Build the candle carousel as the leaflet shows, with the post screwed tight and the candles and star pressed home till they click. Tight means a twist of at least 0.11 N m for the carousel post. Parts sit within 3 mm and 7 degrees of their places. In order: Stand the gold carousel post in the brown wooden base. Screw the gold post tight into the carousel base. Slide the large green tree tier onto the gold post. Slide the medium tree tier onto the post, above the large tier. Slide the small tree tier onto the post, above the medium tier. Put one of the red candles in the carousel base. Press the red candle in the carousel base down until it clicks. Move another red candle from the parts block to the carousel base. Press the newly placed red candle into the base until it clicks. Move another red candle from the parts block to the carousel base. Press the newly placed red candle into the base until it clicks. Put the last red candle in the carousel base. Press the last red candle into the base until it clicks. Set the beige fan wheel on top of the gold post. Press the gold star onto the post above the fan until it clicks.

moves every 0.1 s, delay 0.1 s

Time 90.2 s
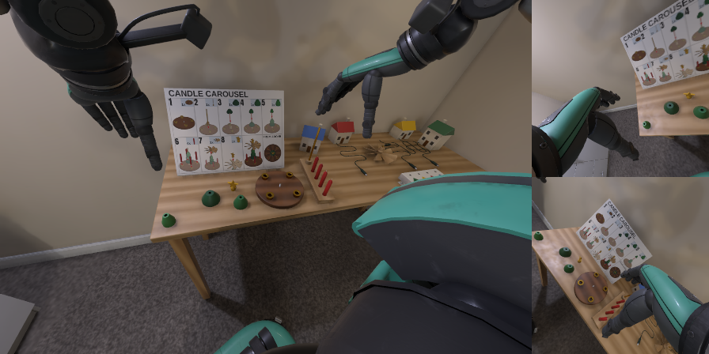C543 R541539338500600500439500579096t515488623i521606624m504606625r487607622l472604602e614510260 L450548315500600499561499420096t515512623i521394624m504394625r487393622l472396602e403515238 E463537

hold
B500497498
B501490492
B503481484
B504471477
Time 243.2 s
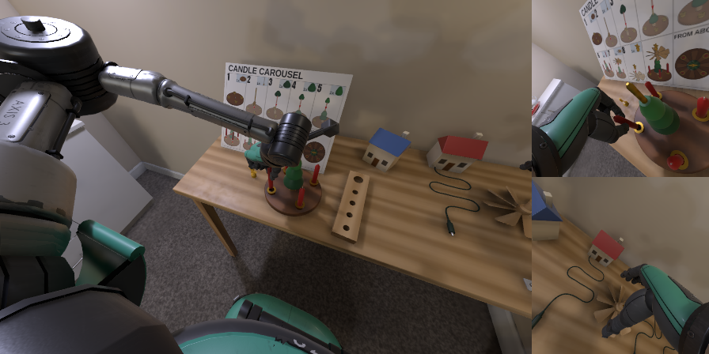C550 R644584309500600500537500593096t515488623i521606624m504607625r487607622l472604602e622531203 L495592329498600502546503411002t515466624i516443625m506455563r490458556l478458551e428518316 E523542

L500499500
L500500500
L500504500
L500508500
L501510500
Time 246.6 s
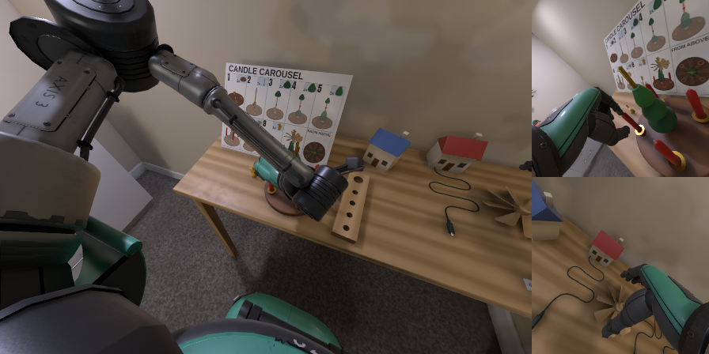C550 R644584310500600500537500593096t515488623i521606624m504607625r487607622l472604602e622532203 L498590324483594531543535417014t515472624i514430626m507456575r490460566l479461560e451511317 E523542

L499516501i501505499
L498517502i501507499
Li501509499
Li501511499
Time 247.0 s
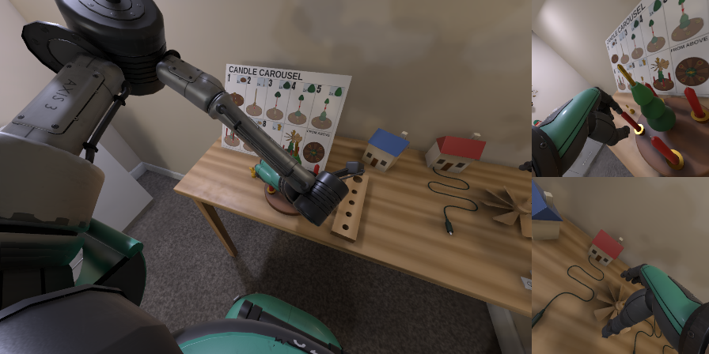C550 R644585310500600501537499593096t515488623i521606624m504607625r487607622l472604602e622532204 L499591325483593534543538418015t515472624i514429626m507456575r490460566l479461560e453512318 E523542

Li502512499
Li502513499
L498510502t500506500i502507499
L498500503
L498491503i502506498e489487497
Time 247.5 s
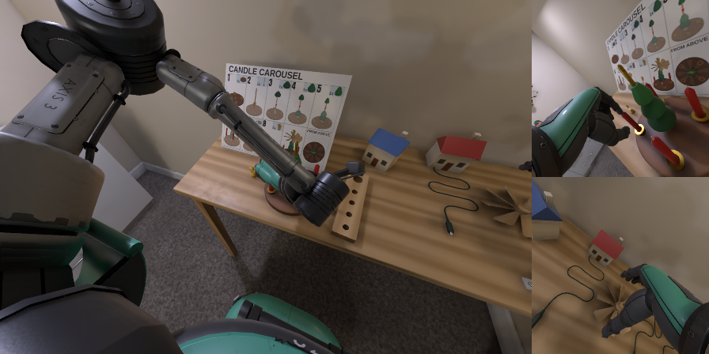C550 R644585310500600500537500593096t515488623i521606624m504607625r487607622l472604602e622532203 L498590324482593533543537418016t515474624i515430626m507456574r490460566l479461560e453512318 E523542

L499484501e494478493
L499484499i499496500e497481493
L500491498i499494501e499490496
Li499494501
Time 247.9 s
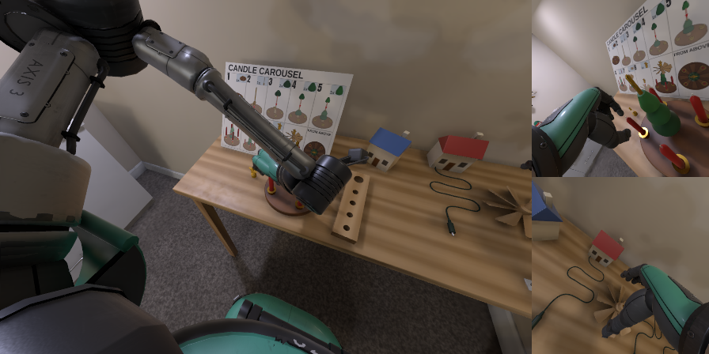C550 R644584310500600500537500593096t515488623i521606624m504607625r487607622l472604602e622532203 L498585324483594530543534417018t515478624i516433625m507456574r490460566l479461560e450505315 E523542

hold
hold
hold
hold
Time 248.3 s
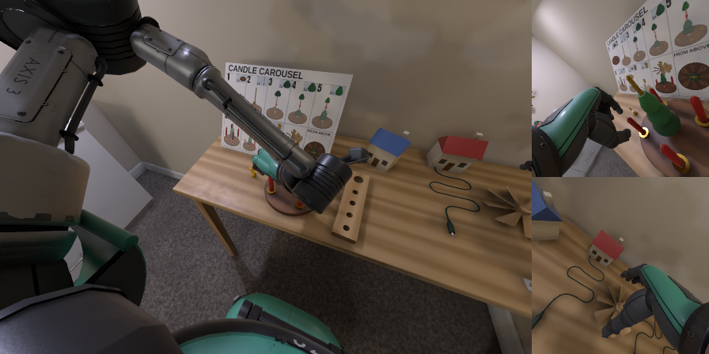C550 R644584309500600500537500593096t515488623i521606624m504607625r487607622l472604602e622531202 L498585324483594530543534416020t515478624i515429625m507456574r490460566l479461560e450504314 E523542

Ri499500500m500493500r500498500
Ri497500500m500467494r500480501l501492504
Ri495500500m501444473r501448487l503463506
Ri495500500m502448457r502437457l507439486
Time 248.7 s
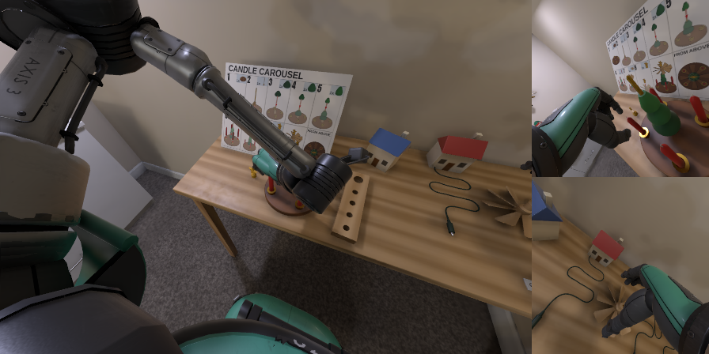C550 R644584309500600500537500593093t515488623i519606624m504585623r487594623l472599605e622531203 L498585324483594530543534416020t515478624i515429625m507456574r490460566l479461560e450504315 E523542

Rm501471460r503457447l506446460
Rm501491475r502485460l505472455
Rm501499490r501499486l501496473
Rm500500495r500500498l500500491
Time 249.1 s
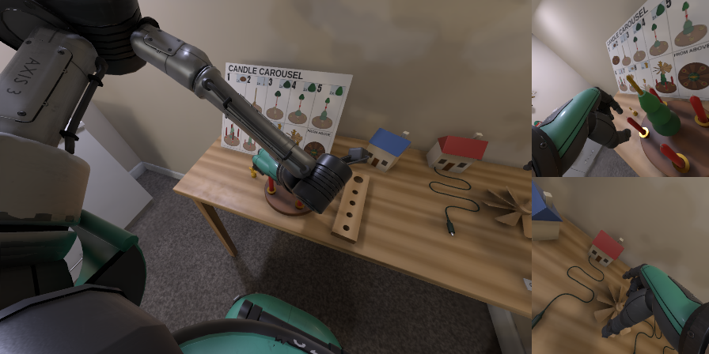C550 R644584309500600500537500593072t515488623i515605624m506543578r490540569l479538567e622531203 L498585324483594530543534416020t515478624i515429625m507456574r490460566l479461560e450504315 E523542

Rr500500498
Rl500500498
hold
Rr500500498l500500498
Rl500500498
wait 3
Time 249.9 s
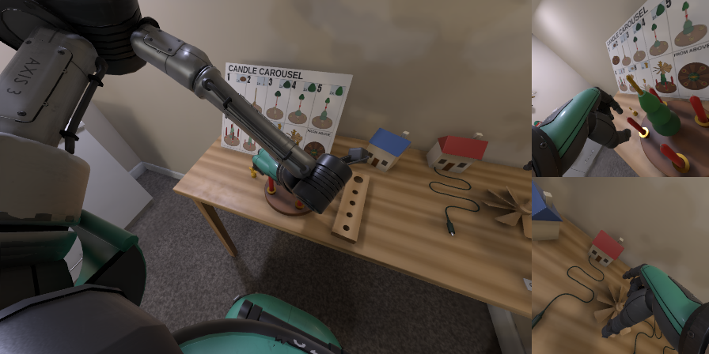C550 R644584309500600500537500593072t515488623i515605624m506544574r490540566l478539560e622531203 L498585324483594530543534416020t515478624i515429625m507456574r490460566l479461560e450504315 E523542

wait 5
R514506499501500500500t500503501i500492502 L491491511498504499500
R529513499t500508502i500486502 L482481522497509499500
R536519499502500499500t500511501i500484501 L473473532495514498500
R537523499503500499500t500511501i500488500 L466469538494517498500e411494473
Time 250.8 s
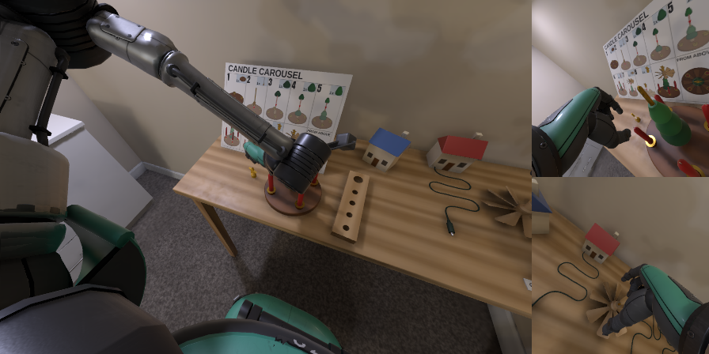C550 R652588309500600501537499593062t515493624i515595626m506544574r490540566l479539560e622532204 L493580330487595527536530412020t515478624i515429625m507456574r490460566l479461560e440502313 E523542

R526524498t500510500i500490500 L459471540493519498500e406511462
R513522498t500510500i500488500 L454478538492520499500e410532456
R504514500t500510500i500494500 L449489533492521499500
R501504500t500510500i500496500 L447499528492521499500
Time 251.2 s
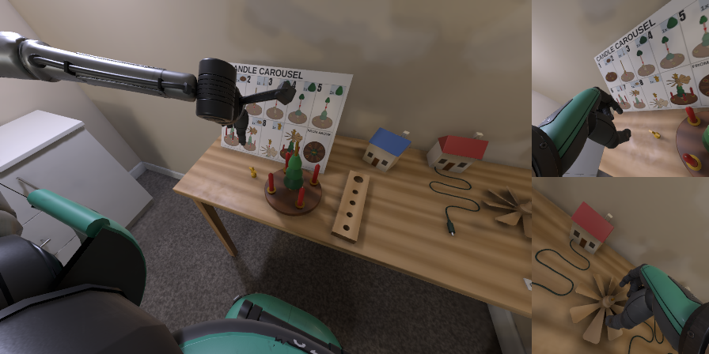C550 R662598309501600503537497593041t515506625i515580626m506544574r490540566l479539560e622535208 L476569346498598517509517402020t515478624i515429625m507456574r490460566l479461560e401506298 E523542

R500501500t500509500i500497500 L445513522492520500500
Rt500505500i501490499m500500499r500501500l500500499 L445523516493520501500e472560455
Rt500498500i500498500m501500500l501500500 L448528510494518502500e482540459
Rt500502500 L451529506495516503500e489523467
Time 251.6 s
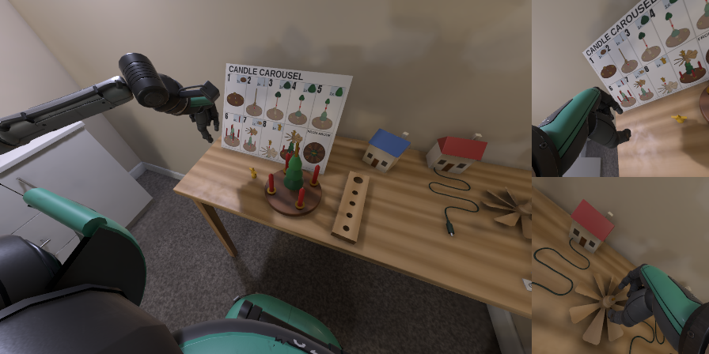C550 R663600309501600504537496593028t515515625i516573625m506544574r490540566l478539559e622536208 L454576355503600505479506403020t515478624i515429625m507456574r490460566l479461560e381536278 E523542

R500501499m500500501 L462525503496513503500e493516476
L474517503497509502500e497509487
L486509501498505501500
L495504500
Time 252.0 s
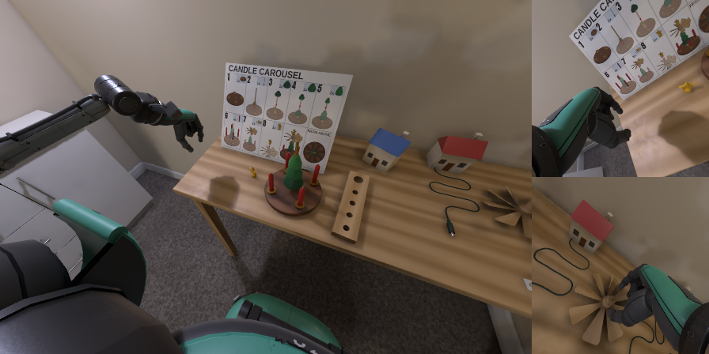C550 R662599309501600504537496593028t515517625i515576626m506544575r490541566l479539560e622536208 L439585356501600499462500407020t515478624i515429625m507456574r490460566l479461560e377543267 E523542

hold
hold
R500508500t500503500i500497500
R500516501t500506500i500495500
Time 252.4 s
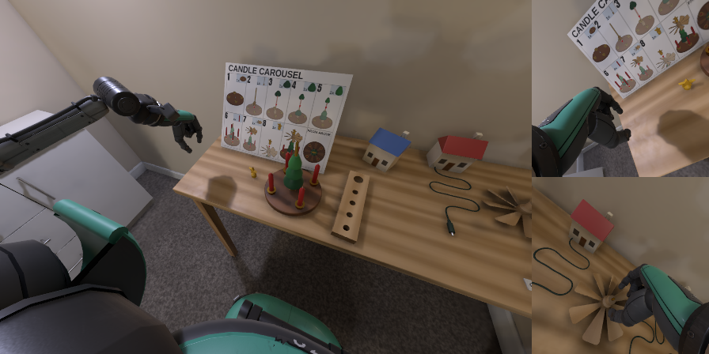C550 R663599309501600504537496593028t515517625i515576626m506544575r490541566l479539560e622536208 L438586356500600499462499408020t515478624i515429625m507456574r490460566l479461560e377543266 E523542

R500517501500500499500i500495500
R500513500t500506500i500495500
R500507499t500503499i500497499
Rt500508498i500492498m500500498r500500499l500501499
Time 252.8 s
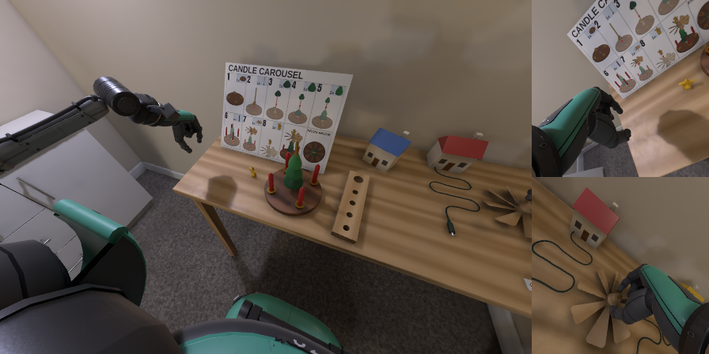C550 R663606309502600503537496593019t515523625i515570626m506544575r490541566l479539560e622537209 L438586356500600499462499408020t515478624i515429625m507456574r490460566l479461560e377543266 E523542

Rt500502499i500498499m500500499r499500500l500501500
R500500500t500506499i500494499m500500499r500500499l500500499
Rt499498501i499502501m500500501r500500501l500500501
Rt499501501i499499501
Rt500502501i500499501
Rt500504500i500496500
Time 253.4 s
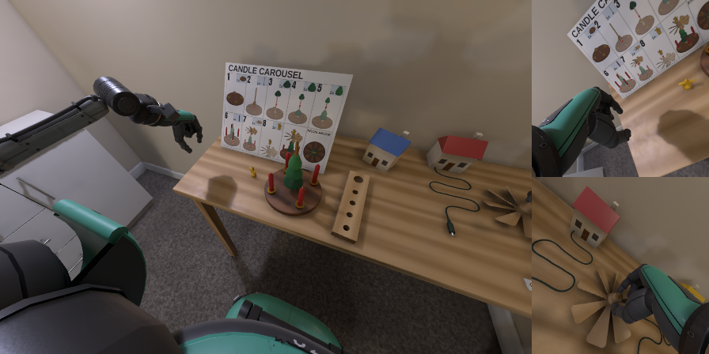C550 R663606309502600504537496593013t515528624i515567625m506543574r490540566l479539560e622538209 L438586356500600499462499408020t515478624i515429625m507456574r490460566l479461560e377543266 E523542

Rt500505500i500495500
Rt500505500i500495500
Rt500502499i500498499
Rt501507498i501493498m500500499r500500498l500500498
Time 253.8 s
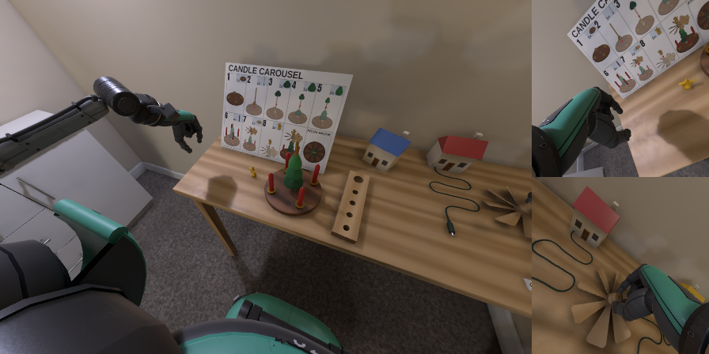C550 R663606309502600504537496593007t515531625i515563626m506543574r490541566l479539560e622538209 L438586356500600499462499408020t515478624i515429625m507456574r490460566l479461560e377543266 E523542

Rt501512496i502488496m500500497r500500497
Rt501514496i502487496l501500497
R500498500t501515496i502487496m500500497r500500497
R500492500m500500497r500500497l501501497
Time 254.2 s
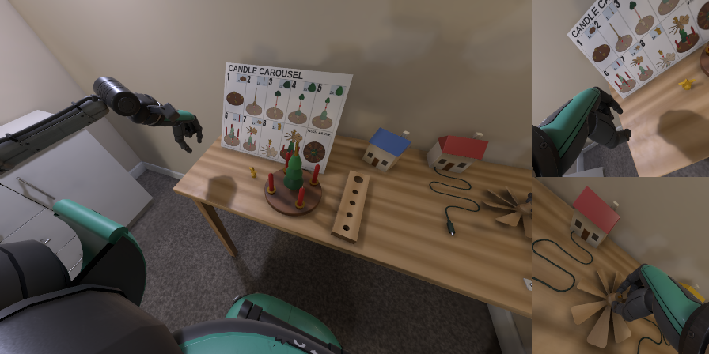C550 R663606309502600504537496593006t515532624i515562625m506544572r490541564l479539558e622538209 L438586356500600499462499408020t515478624i515429625m507456574r490460566l479461560e377543266 E523542

R500485500m500500497r500500497
R500482500m500500497r500500497l500500498
R499484500m500500497r500500497l500500498
R499490500
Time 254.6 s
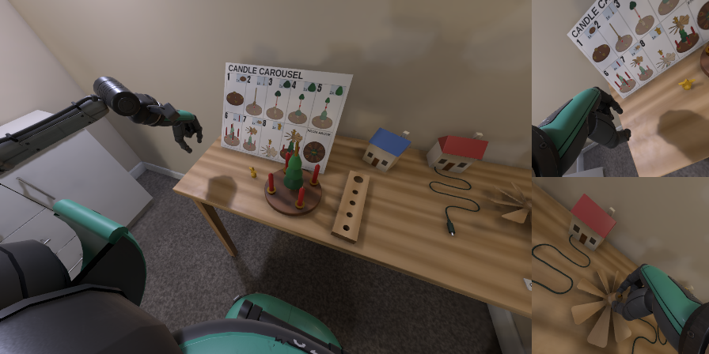C550 R663601309502600504537496593005t515533624i515562625m506544568r490540560l479540555e622536208 L438586356500600499462499408020t515478624i515429625m507456574r490460566l479461560e377543266 E523542

R500496500m500500497r500501497l500501498
hold
Rm500500497l500501498
R498498500
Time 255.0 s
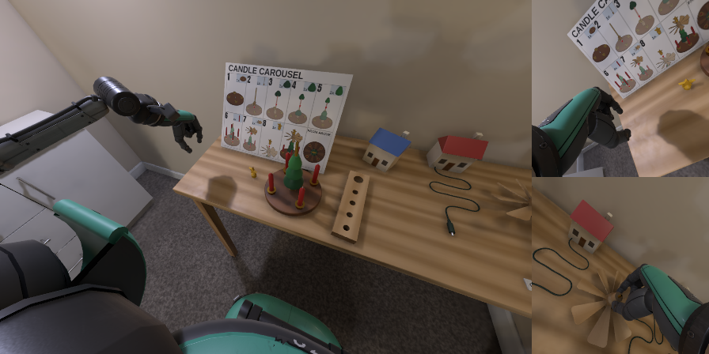C550 R663598309502600504537496593006t515533624i515562625m507544565r490541557l479541552e622536208 L438586356500600499462499408020t515478624i515429625m507456574r490460566l479461560e377543266 E523542

R489491502500501500500m500501498r499501499l500501499
R477483504
R465475505500502500500
R456468507e500489491
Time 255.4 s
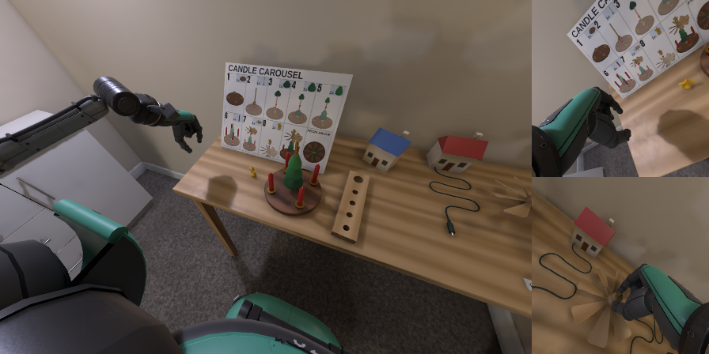C550 R658595310502600504538496593006t515533624i515562625m507545563r490542556l478542551e622535206 L438586356500600499462499408020t515478624i515429625m507456574r490460566l479461560e377543266 E523542

R453466507500502500500
R453466508500502501500
R453467508500502501500
R453466508499502500500
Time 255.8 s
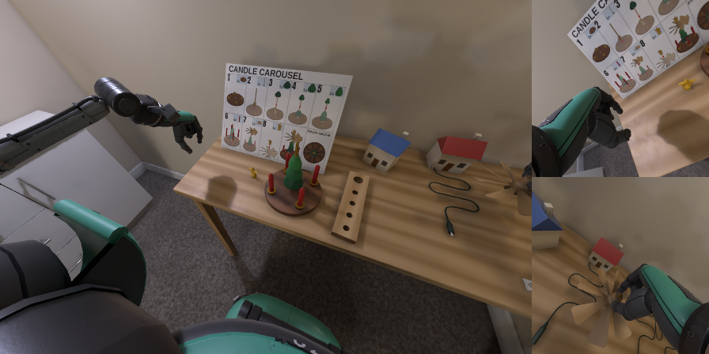C550 R638581313502600504541495591006t515533624i515562625m507545563r490542556l478542551e622531203 L438586356500600499462499408020t515478624i515429625m507456574r490460566l479461560e377543267 E523542

R452466508499502500500
R452465508500502500500e499487517
R453466507500502500500
R452467507499502501500
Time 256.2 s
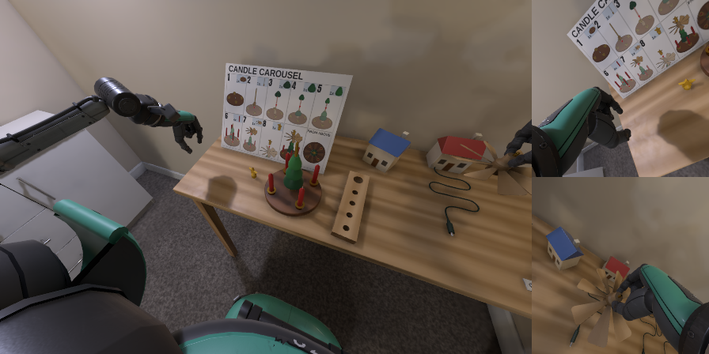C550 R617566316503600504544495590006t515533624i515562625m507545563r490542556l478542551e622527208 L438586356500600499462499408020t515478624i515429625m507456574r490460566l479461560e377543266 E523542

R450470508499502501500
R449473509500502500500
R448476509500502500500e491483532
R446480509500502500500e488481535
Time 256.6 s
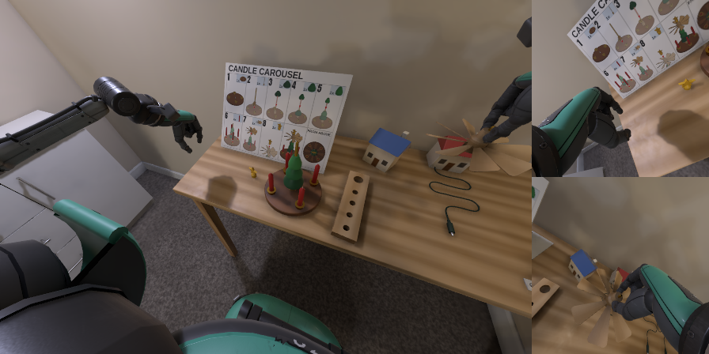C550 R595553319503600504547496588006t515533624i515562625m507545563r490542556l478542551e620522219 L438586356500600499462499408020t515478624i515429625m507456574r490460566l479461560e377543266 E523542

R444484509500502500500e484483537
R444488509500502500500e481485538
R443492509499502500500e477485539
R443495509499503501500e473484538
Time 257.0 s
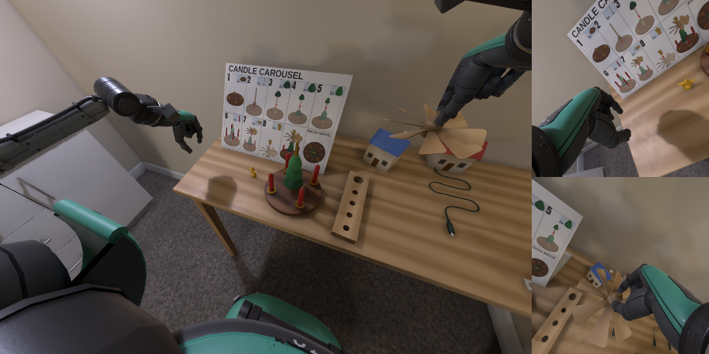C550 R571546323503600503550495587006t515533624i515562625m507545563r490542556l478542551e613514235 L438586356500600499462499408020t515478624i515429625m507456574r490460566l479461560e377543266 E523542

R442498509500503501500
R442499510500502500500
R442499510500502500500
R443500509500502500500
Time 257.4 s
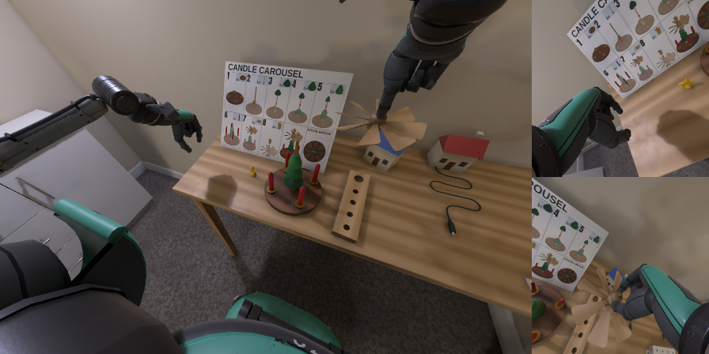C550 R546544326503600502553496585006t515533624i515562625m507545563r490542556l478542551e599508252 L438585355500600499462499408020t515478624i515429625m507456574r490460566l479461560e377543266 E523542

R444500508501502500500e456492529
R447501508501502500500e455491524
R456505507500502500500
R467511505t502514496r500501500
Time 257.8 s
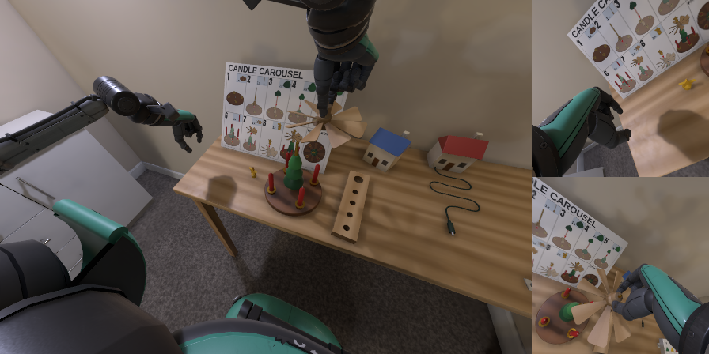C550 R521545330503600503556496583006t515533624i515562625m507545563r490542556l478542551e580505265 L438586356500600499462499408020t515478624i515429625m507456574r490460566l479461560e377543266 E523542

R481516503500501501500
R493518501
R499512499
R500504499501500500500
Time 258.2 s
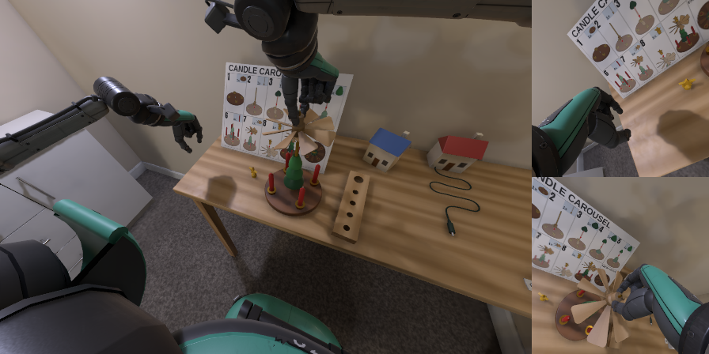C550 R512551332503600502558497582006t515533624i515562625m507545563r490543556l478542551e572507270 L438586356500600499462499408020t515478624i515429625m507456574r490460566l479461560e377543266 E523542

hold
R500499500
hold
hold
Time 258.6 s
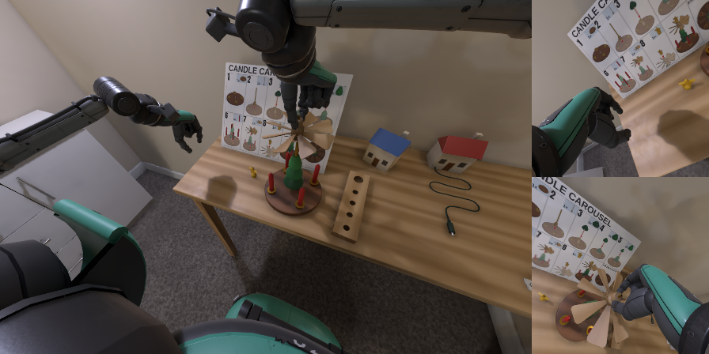C550 R512552332503600503558496582006t515533624i515562625m507545563r490543556l478542551e572508270 L438586356500600499462499408020t515478624i515429625m507456574r490460566l479461560e377543266 E523542

R501499500
hold
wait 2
R501503499
R502508499499500500500
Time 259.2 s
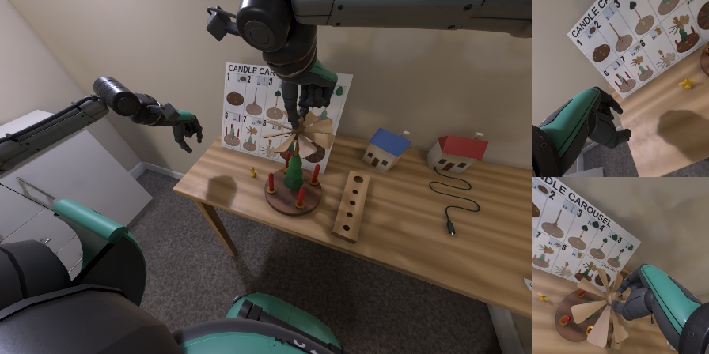C550 R512552332503600503558496582006t515533624i515562625m507545563r490543556l478542551e572508270 L438586356500600499462499408020t515478624i515429625m507456574r490460566l479461560e377543266 E523542

R502510499
R501510500
R500510500
R500511500
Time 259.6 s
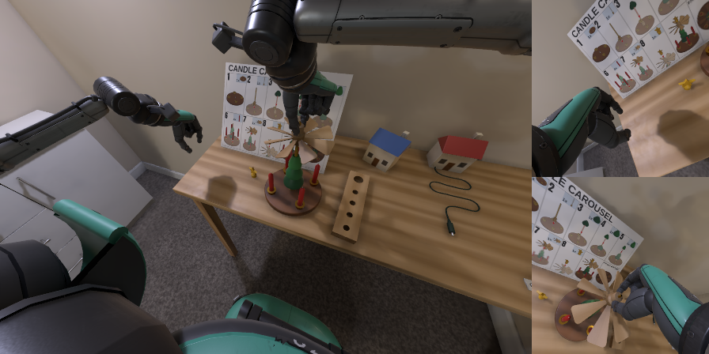C550 R512557331503600502558497582006t515533624i515562625m507545563r490543556l478542551e573510270 L438586356500600499462499408020t515478624i515429625m507456574r490460566l479461560e377543266 E523542

R500511499
R500509499
R500505500
hold
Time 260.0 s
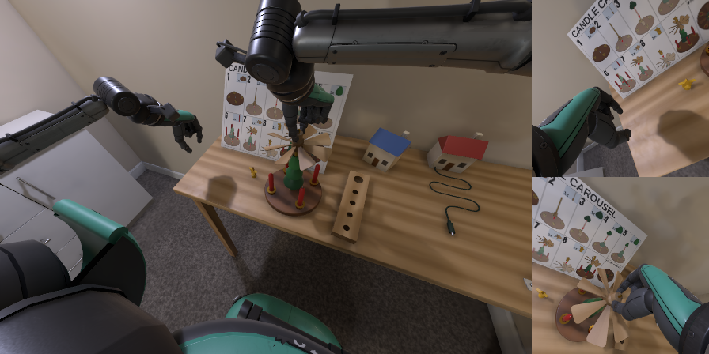C550 R512561331503600502558497582006t515533624i515562625m507545563r490543556l478542551e573512271 L438586356500600499462499408020t515478624i515429625m507456574r490460566l479461560e377543266 E523542

hold
hold
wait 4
Rt501507498i501493498 L514503497500505500500t501499500i500501500
R500499500t500499500i500499500 L530506495501511500500
